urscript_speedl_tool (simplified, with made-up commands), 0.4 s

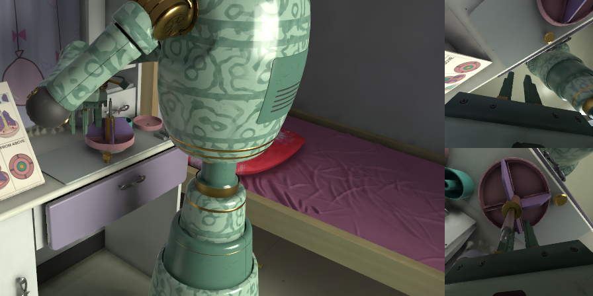R -338 653 1472, 0 100 0, 34 0 -94, 20. L -345 594 1272, 1 100 0, 99 -1 16, 22. Base. Camera 752, 5 43 90, 99 -11 0

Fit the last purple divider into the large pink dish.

right: speedl(in_tool([0.000, 0.000, -0.016, 0.01, 0.00, 0.01]), a=5)
right: rq_move(209)
left: speedl(in_tool([0.000, 0.000, 0.000, 0.00, 0.00, 0.00]), a=5)
left: rq_move(204)
set_base([0.000, 0.000, 0.000])
